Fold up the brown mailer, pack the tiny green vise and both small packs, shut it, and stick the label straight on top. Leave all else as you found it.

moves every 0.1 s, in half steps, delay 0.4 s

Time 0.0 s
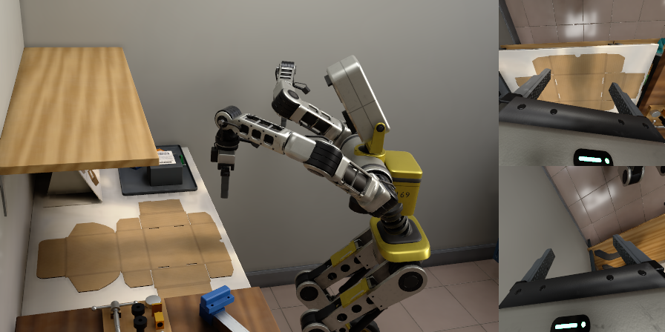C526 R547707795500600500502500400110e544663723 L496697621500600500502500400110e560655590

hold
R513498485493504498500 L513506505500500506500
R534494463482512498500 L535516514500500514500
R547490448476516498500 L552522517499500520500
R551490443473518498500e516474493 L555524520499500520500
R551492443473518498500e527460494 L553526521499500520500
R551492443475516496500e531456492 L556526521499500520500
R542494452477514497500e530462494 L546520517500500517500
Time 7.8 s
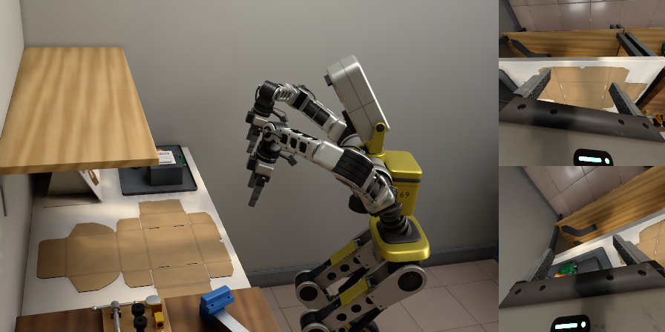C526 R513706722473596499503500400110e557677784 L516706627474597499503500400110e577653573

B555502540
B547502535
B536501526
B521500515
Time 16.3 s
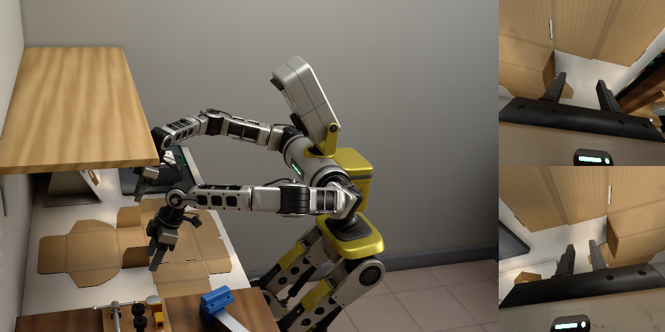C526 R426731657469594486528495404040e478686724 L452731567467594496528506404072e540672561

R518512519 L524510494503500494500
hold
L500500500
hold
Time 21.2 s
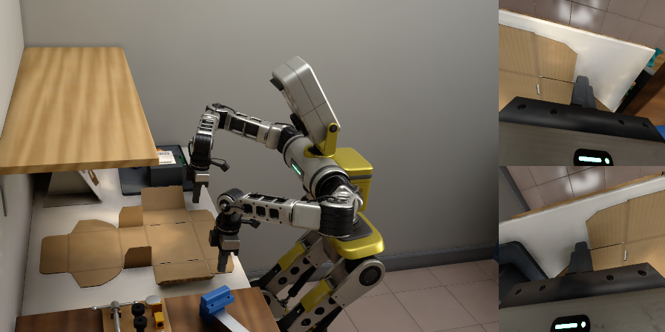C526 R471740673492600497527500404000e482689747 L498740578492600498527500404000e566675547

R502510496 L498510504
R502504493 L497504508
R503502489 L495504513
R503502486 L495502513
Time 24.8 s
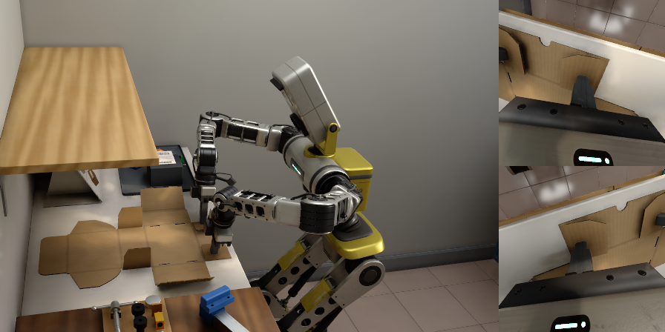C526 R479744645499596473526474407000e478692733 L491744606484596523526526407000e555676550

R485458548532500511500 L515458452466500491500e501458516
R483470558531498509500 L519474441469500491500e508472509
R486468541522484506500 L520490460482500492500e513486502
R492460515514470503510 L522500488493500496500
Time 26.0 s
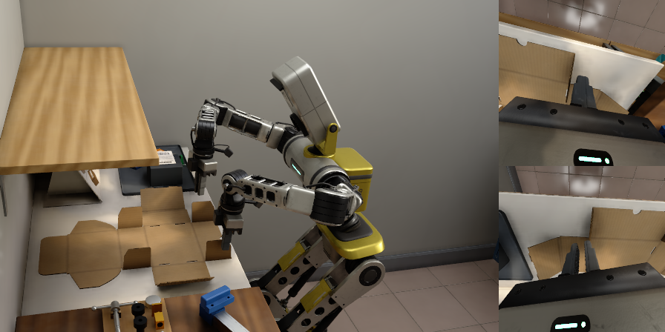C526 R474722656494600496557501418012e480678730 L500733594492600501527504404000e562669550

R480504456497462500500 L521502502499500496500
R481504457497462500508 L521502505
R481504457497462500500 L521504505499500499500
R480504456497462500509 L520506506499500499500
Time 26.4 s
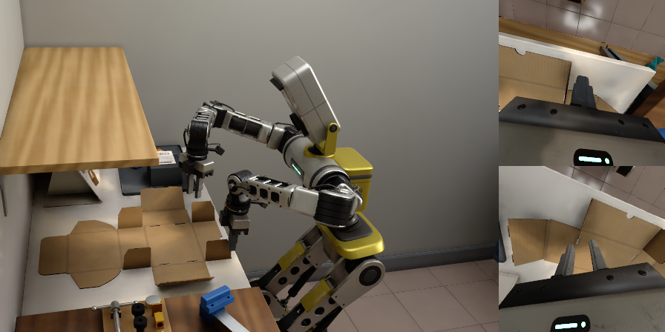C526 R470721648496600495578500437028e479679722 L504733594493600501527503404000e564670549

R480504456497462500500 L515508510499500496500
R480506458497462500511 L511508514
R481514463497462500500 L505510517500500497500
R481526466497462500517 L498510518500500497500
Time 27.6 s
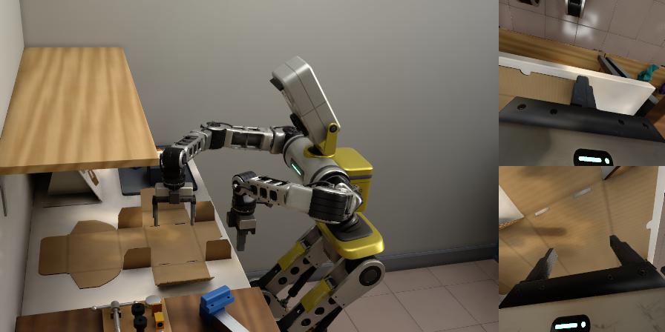C526 R458737625503599490598499518100e481690698 L510738602499600500527500404000e560668551

R500532500 L499502499
hold
hold
R500532500500500500500
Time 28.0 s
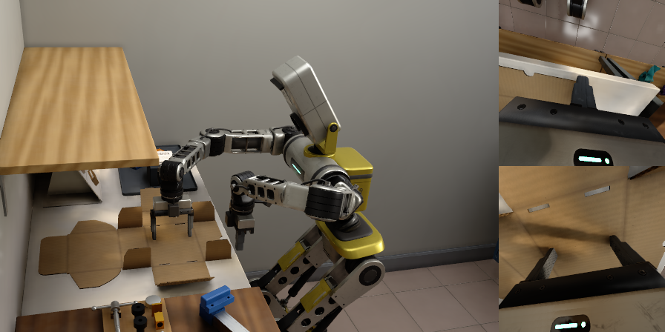C526 R457745625503599490596500527100e481694697 L510738603500600500527500404000e558667552

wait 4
L494502497
hold
hold
hold
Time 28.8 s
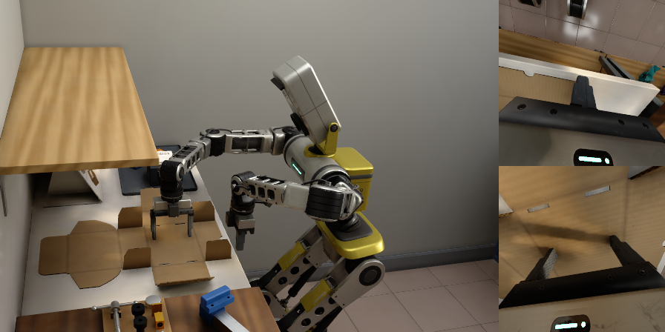C526 R457745625503599490596500527100e481695697 L510738603500600500527500404000e558668552

L485500492
L472498488
L471492489
L475482491
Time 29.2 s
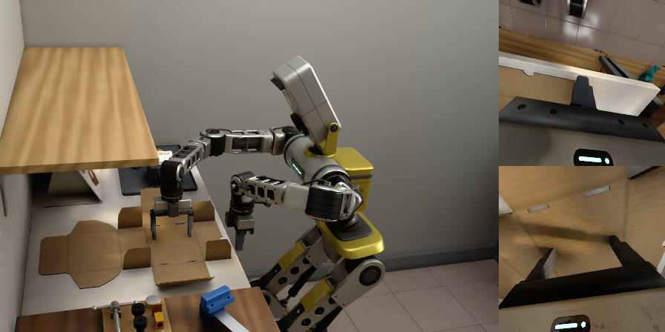C526 R457745625503599490596500527100e481695697 L509738603500600500527500404000e558668552

L472472491
L465466489
L457466486
L451470483
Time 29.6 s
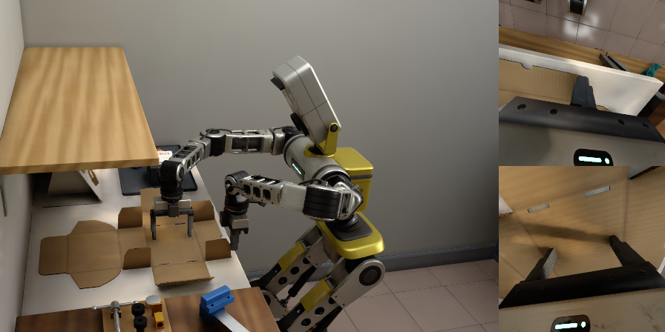C526 R457745625503599490596500527100e481695697 L505737601500600500527500404000e556668553

L444476481
R503532500 L440482480e473492520
L437494480e468494522
L437502480
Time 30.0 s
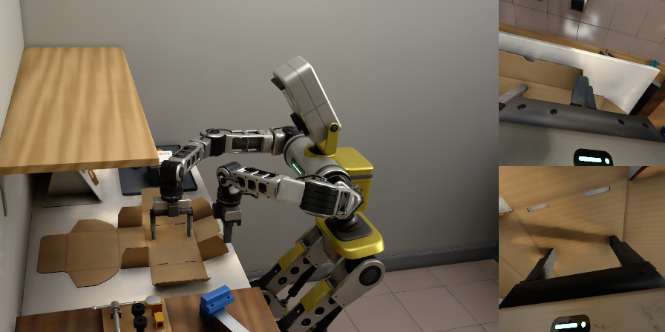C526 R457745625503599490596500526099e481695697 L499729600501600500527500404000e555666554

L443512480
L450520482
L458524485
L465520486499500501500
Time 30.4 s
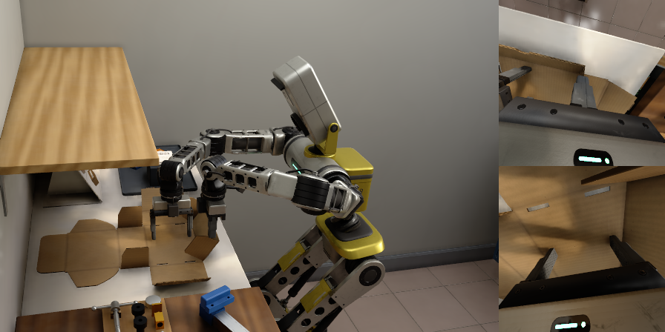C526 R457745625503599490596500526099e481695697 L488725597500600500527500404000e549664558

L457490480503500511500
L441458473505500526500
L419458467501498533500e500492506
L402480466493498531500e478498518
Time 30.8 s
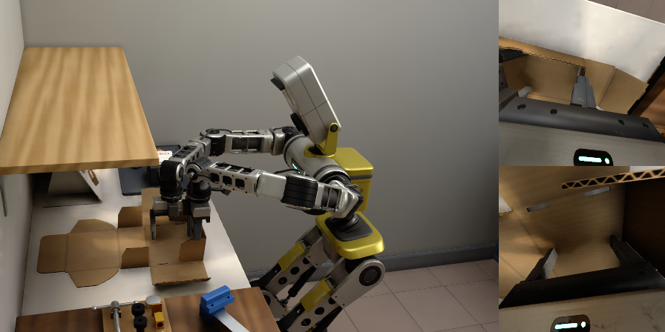C526 R457745625503599490596500526099e481695697 L479726594499600500527500404000e543666562

L391496466489498529500e463508524
L389500467489498529500e460514527
L389502467489498529500e457520530
L392506467491498528500e455526531
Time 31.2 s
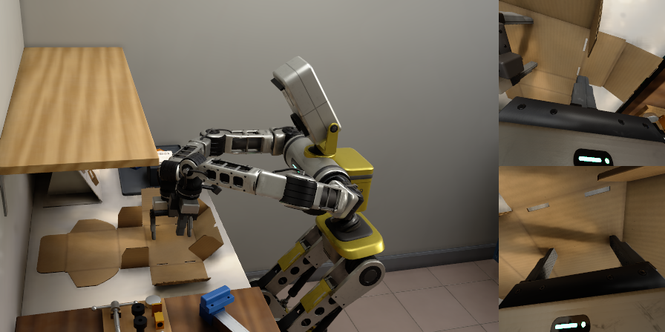C526 R457745625503599490596500526099e481695697 L464719588481598501528506404000e542666562

L402528472489500524500e452534534
L413554478488500517500e451544538
L430576484490500510500e451550538
L447584490491500503500
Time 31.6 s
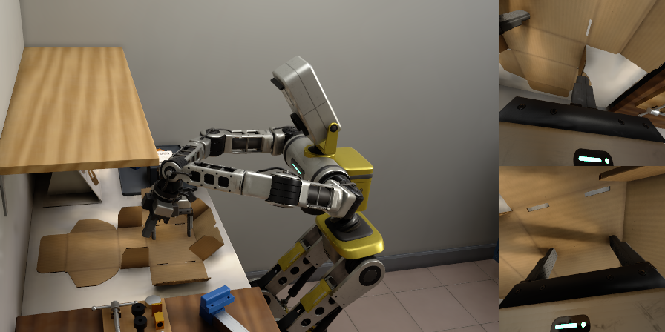C526 R457745625503599490596500526099e481695697 L444718583464593495527506404000e533669568

L470570495
L494544500
L514510503
L527488508
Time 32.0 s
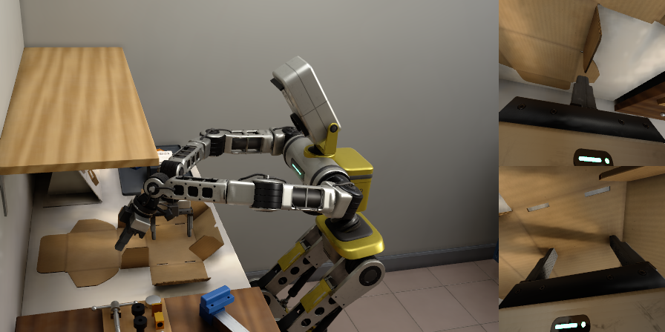C526 R457745625503599490596500526099e481695697 L425728578452587489527502404000e523678577

L532474511500500500500
L535472511
L539474512
L542474512
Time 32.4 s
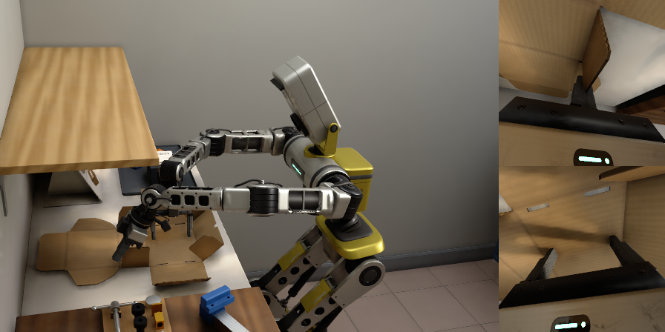C526 R457745625503599490596500526099e481695697 L424736578452586486527500404000e521682578

L546476514504500499500e539466474
L550484516509500497500e546470470
L556496516511500497500
L559504516513500499500
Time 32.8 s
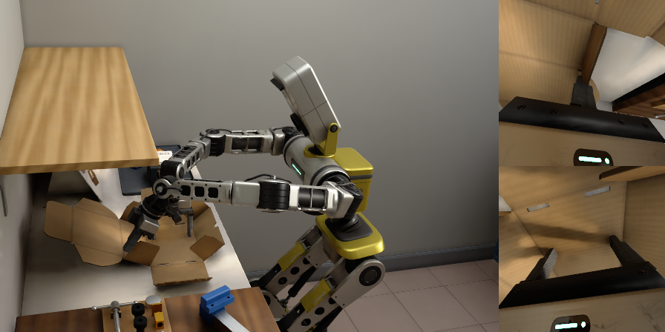C526 R457745625503599490596500527099e481695697 L432729581451586486527500404000e527676572

L560514517516500499500
L558522517516500499500
L546526514
L532526508e522498488
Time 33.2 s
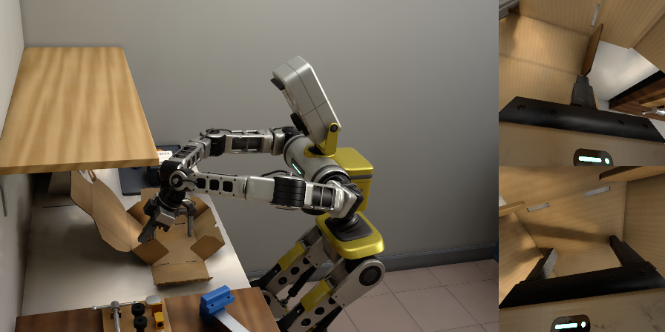C526 R457745625503599490596500528099e481695697 L442723583449585491527506404000e536669566

L517522503
hold
hold
hold
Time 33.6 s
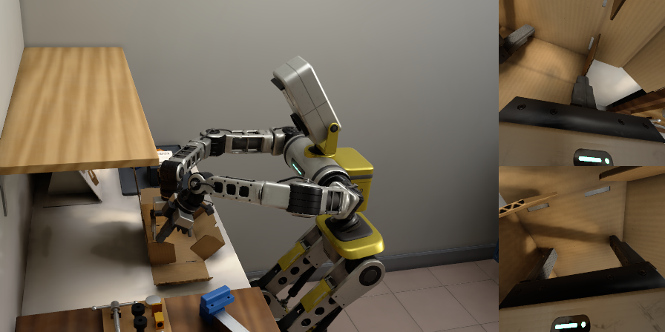C526 R457745625503599490596500528099e481695697 L453725587447585498527514405000e546669558

R504488502500500500497
R510446505
R513406507500502503500e503444511
R518400516501502501505
R531418539507500502500
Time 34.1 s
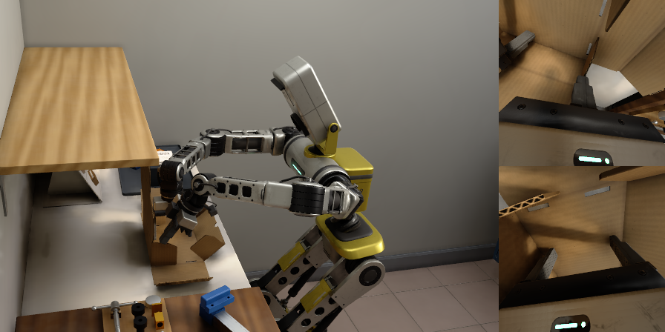C526 R457745625503599490596500528099e481695697 L455725587448585498527514405000e547668557

R545440562514500503500
R539462579514500503500
R526484586510500502500
R509522577506500500500
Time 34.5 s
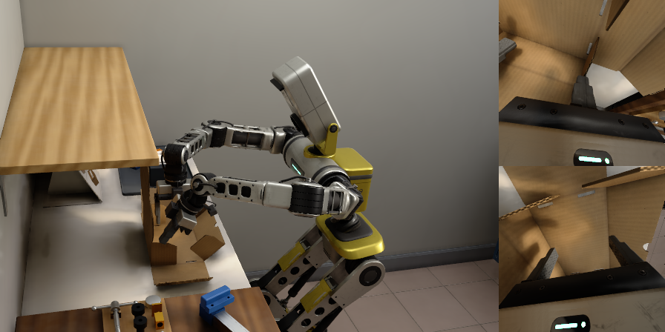C526 R460732626502600491596501527096e481686699 L455725587448585498527514405000e548668557

R493548556503500500503e490518556
R471536525
R456506497
R450494484
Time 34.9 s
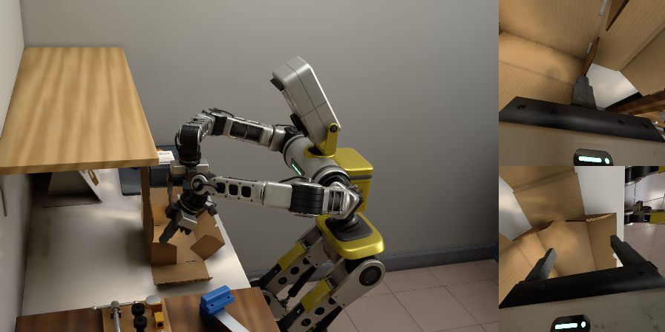C526 R468720642500600499596501527101e479681712 L455725587448585498527514405000e548668557

R448496483
R445504483
R450512484501500501481
R468516489
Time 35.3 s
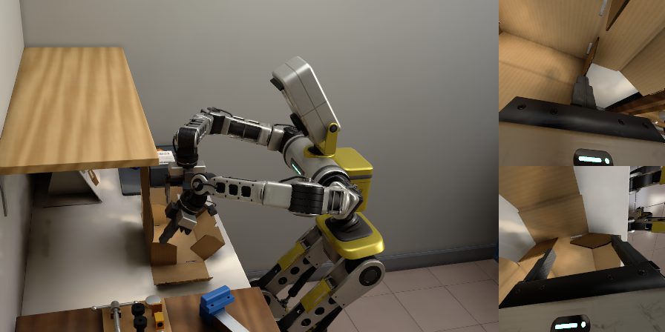C526 R464726649500600500596500527105e478683718 L455725587448585498527514405000e548668557

R486518494500500503473
R496518498
R497520500499500501497
R499528501
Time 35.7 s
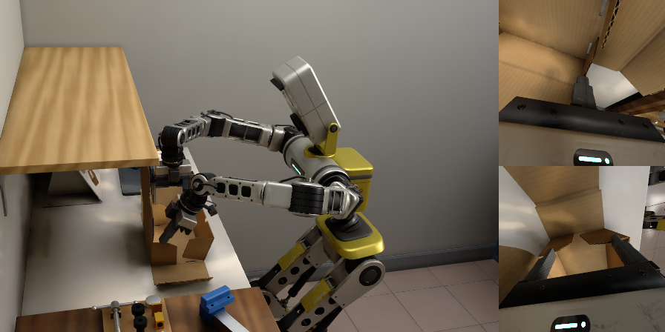C526 R453725646501600500596499528096e479683711 L455725587448585498527514405000e547668557

R500532500
R500534500
hold
R503532500
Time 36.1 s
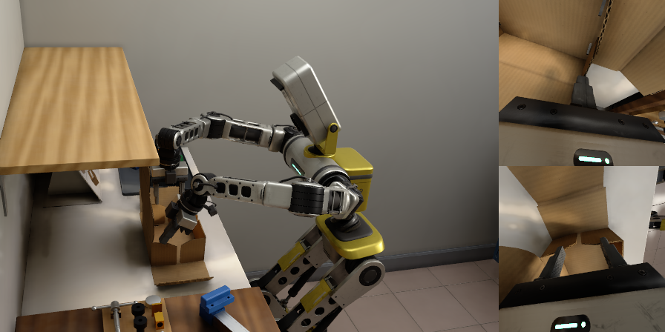C526 R452726645500600500596500528066e479684711 L455725587448585498527514405000e547668557

hold
L500506497
L520474489500500494500
L540442478500500492500
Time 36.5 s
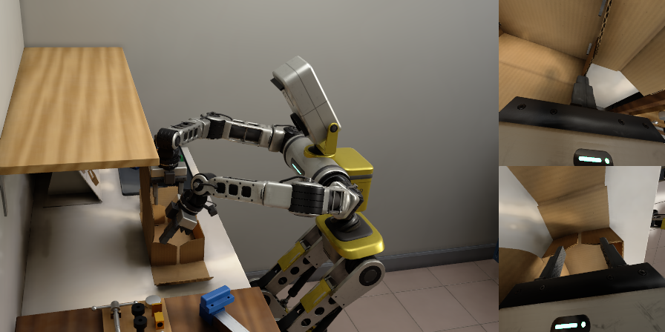C526 R451727645501600499596500527065e479685711 L455725587448585498527514405000e547668557

L548450449500500489500
L546486418502502484500e547508474
L542510399502502484500e542518474
L540514396500500483500e536522477
